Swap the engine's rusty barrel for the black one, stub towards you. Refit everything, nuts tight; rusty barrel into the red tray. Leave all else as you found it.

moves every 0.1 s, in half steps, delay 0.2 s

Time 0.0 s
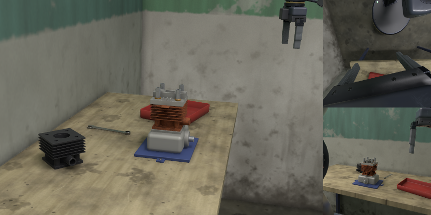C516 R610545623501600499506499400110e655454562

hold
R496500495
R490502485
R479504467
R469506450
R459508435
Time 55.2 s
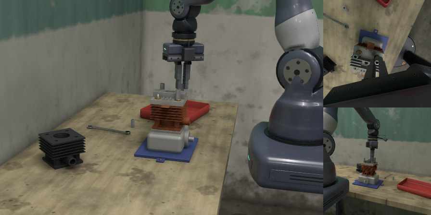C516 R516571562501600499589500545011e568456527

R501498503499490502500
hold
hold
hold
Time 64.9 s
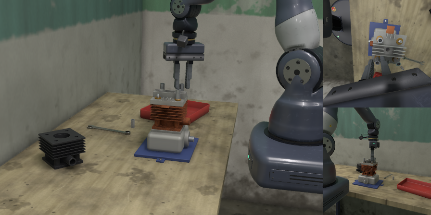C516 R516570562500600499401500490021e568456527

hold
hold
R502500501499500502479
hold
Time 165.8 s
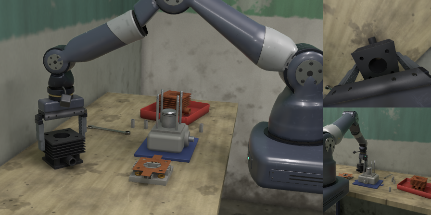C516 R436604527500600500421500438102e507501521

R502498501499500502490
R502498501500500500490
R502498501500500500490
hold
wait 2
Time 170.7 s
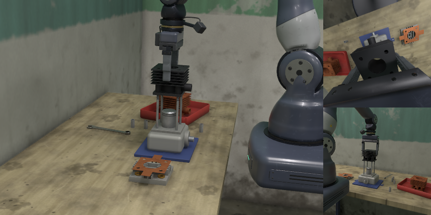C516 R507562556500600500480500402093e569455524

hold
hold
R502496501
R502504501
R502512501
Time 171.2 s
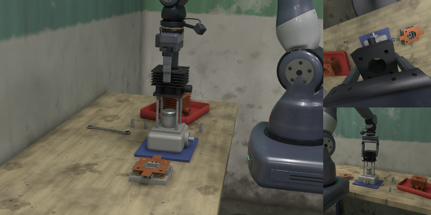C516 R508562556500600500479500402093e569455524

R503518499
R501522498
R500524500
R502528501
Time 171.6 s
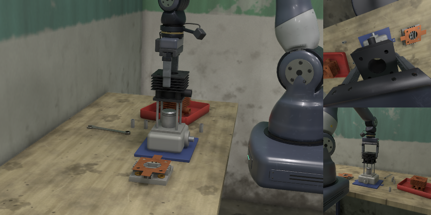C516 R508567556500600500479500402093e566456525

R503530499
R501534498
R502534501
R502532501
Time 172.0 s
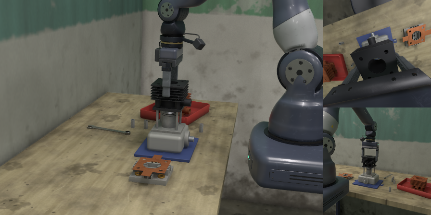C516 R508574556500600500479500402093e562458527

R502528501
R502526501
R502526501
R503522499
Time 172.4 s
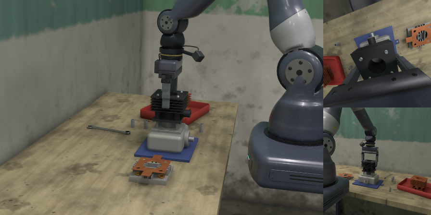C516 R508582556500600500479500402094e557460530

R502514501
R502510501
R502512501
R502514501
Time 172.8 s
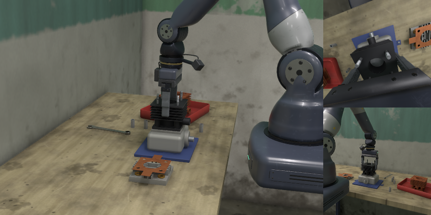C516 R508587556500600500480500402094e553462532

hold
hold
R503516499
R503520499
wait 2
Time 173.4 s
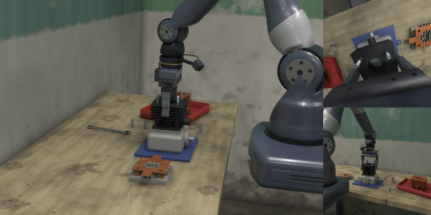C516 R507587556499600500480500402094e553462532

R503510499
R503506499499500497517
R503504499
hold
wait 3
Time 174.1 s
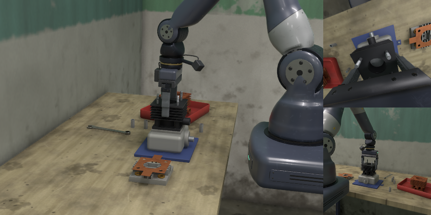C516 R507587556499600500480500402094e553462532

hold
hold
hold
hold
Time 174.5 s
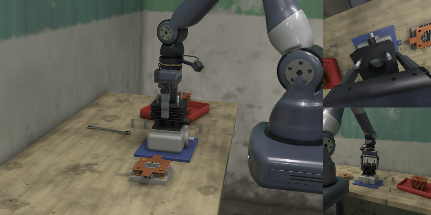C516 R508588556500600500480500402110e552462532

R500490500
R500480500
R502464501
R502450501
R502440501
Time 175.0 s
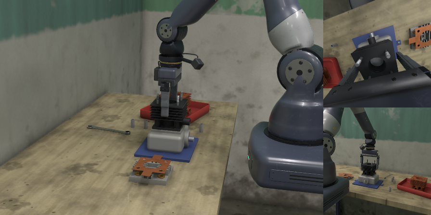C516 R507585556500600500480500402110e554461532

R501440496500498500460
R499452484500484500460
R494464469500470500460
R488478443500466500460
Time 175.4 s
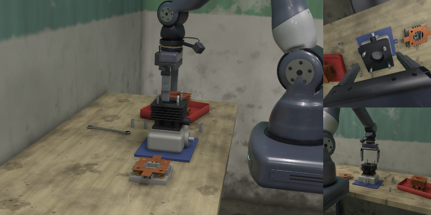C516 R508574556500600500480500402110e562458527

R484488421500464500460
R483496413500464500460
R483500415499464502462
R483502415497462501500
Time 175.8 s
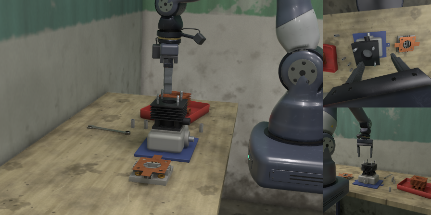C516 R505568545500600500505500400074e566456522

R483502415498462499500
R483504420500462500500
R485508424500462500500
R487514428499462502500
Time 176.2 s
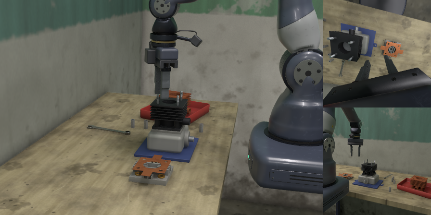C516 R501568526500600500533500406038e565456517

R487520435497464501500
R488526440498464499500
R489532446500462500500
R491536453499462502500
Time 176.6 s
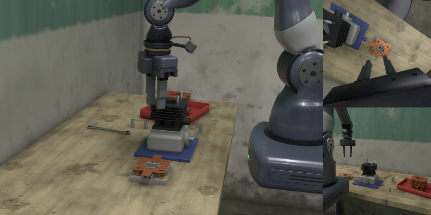C516 R498571510500600500558500419036e561457513

R492540458499464502500
R492546465500464500500
R493552471500462500500
R496558478499462502500
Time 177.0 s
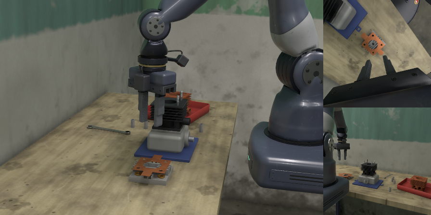C516 R496579499500600500579500439036e553460508

R499562484499464502500
R500562490500466500500
R499556494500470500500
R499540497500482500500
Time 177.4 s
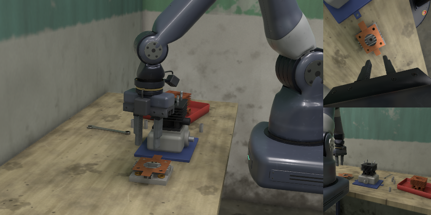C516 R494594494500600500594500467036e540467503

R502524501500492500500
R502510501
hold
hold
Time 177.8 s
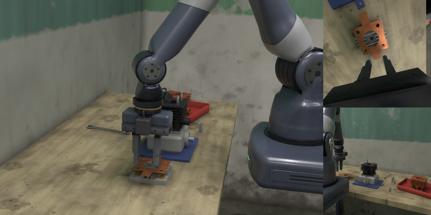C516 R494601493500600500598500478036e535470502

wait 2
R502502501
R502508501
R500516500
R500522500
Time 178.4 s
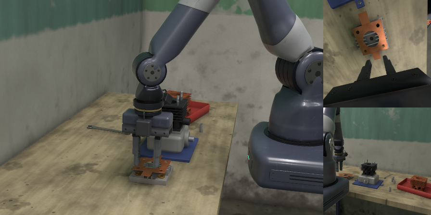C516 R494602493500600500598500478036e535470502

R500528500
R502530501
R502518501
R502504501
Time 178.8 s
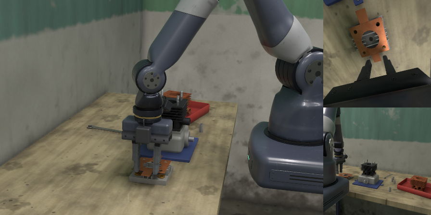C516 R494608493500600500598500478036e530474501

hold
R502500501499500502464
hold
R502498501
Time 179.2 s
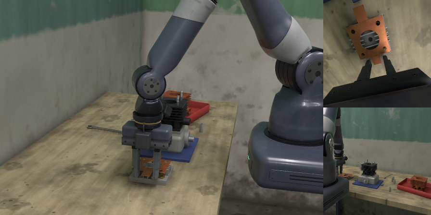C516 R494610493500600500598500478036e529475501

hold
hold
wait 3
R502486501
R502470501
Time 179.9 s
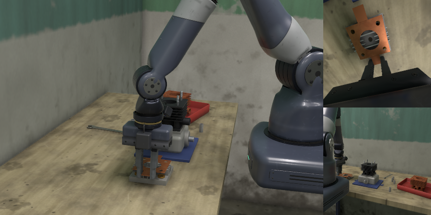C516 R494610493500600500598500478021e530475501

R502444504
R503420507
R505402513
R507396522
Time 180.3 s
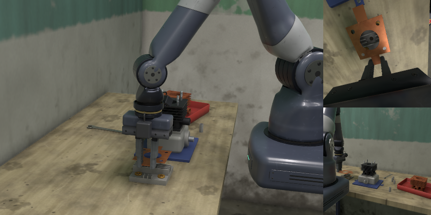C516 R494601493499600500598501478021e534471502

R508398537
R511406554501498498500
R516420572
R520438587
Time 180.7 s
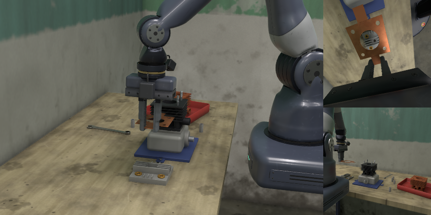C516 R496579499499600500598500478021e551461507

R522464598
R522482605
R522494608
R523502604
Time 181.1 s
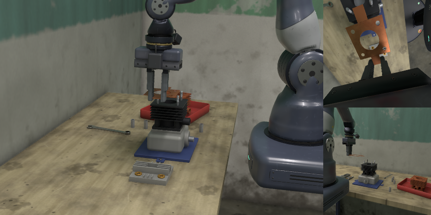C516 R500568518500600499598500479021e564456514

R519510589
R514516568
R509520540
R505520518
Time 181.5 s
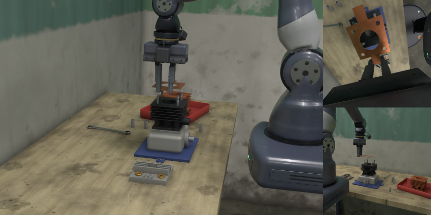C516 R504569540500600499598500479021e566456521

hold
hold
hold
R500506500
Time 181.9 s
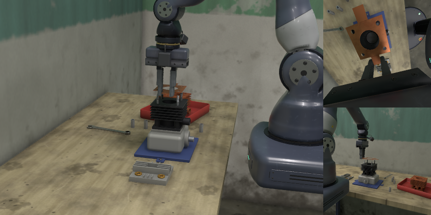C516 R505571542500600500598500479021e564456522

R500512500
R500514500
R500510500
R502508501
R502508501
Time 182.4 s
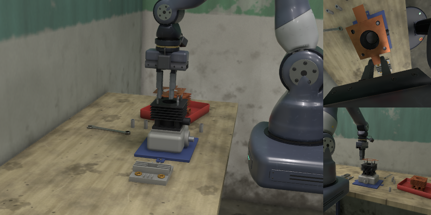C516 R505574542500600500598500479021e562457522

hold
hold
hold
R502508501
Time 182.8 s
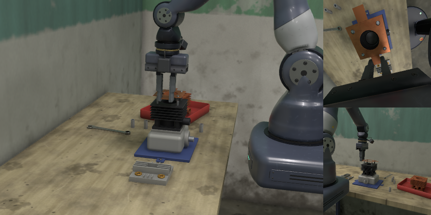C516 R505575542500600500598500479021e561457523

R502514501
R500518500
R500518500
R500518500
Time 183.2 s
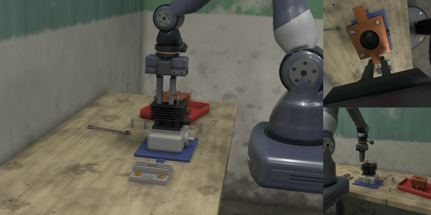C516 R505577542500600500598500479021e560458523

R502516501500500500514
hold
hold
hold
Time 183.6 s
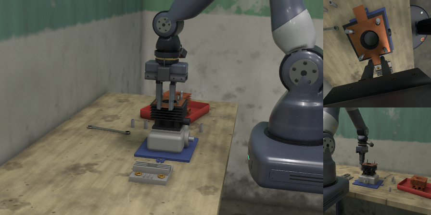C516 R505581542500600500598500479027e557459524

R500500500
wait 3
R502484501
R501470498500502500505
R496474488500516500500
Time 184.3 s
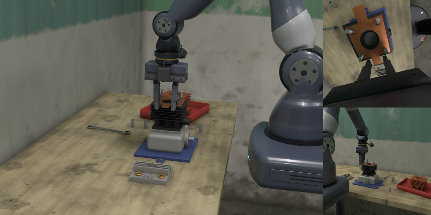C516 R505581542500600500598500479035e557459524

R492486477500530500500
R485494463500536500500
R481496453500536500500
R481498450500536500500
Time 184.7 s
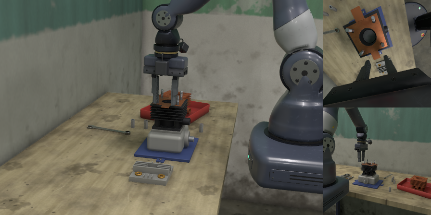C516 R504577539500600500595500468040e560458522

R483500454499536502500
R484500457497536501500
R482502459497536501500
R484506460500538500500
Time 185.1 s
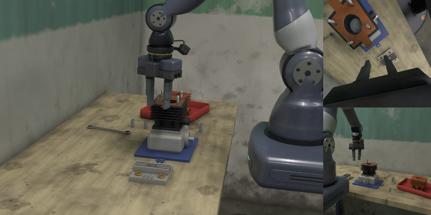C516 R499576529500600501582500443040e558458519

R486508464500538500500
R488510468497538501500
R489514470497538501500
R489518473500536500500
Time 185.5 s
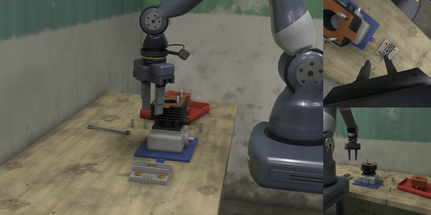C516 R496577520500600500563500423040e555459516

R490520476500536500500
R492524477500538500500
R494526481499538502500
R494530484499536502500
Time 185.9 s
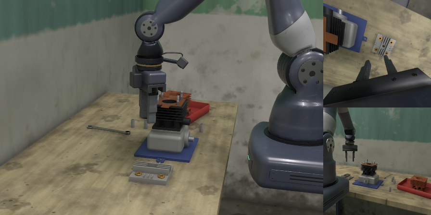C516 R493581514500600500539500408040e550461514

R496532485498536499500
R496536488498536499500
R497540493499536502500
R499542497499536502500
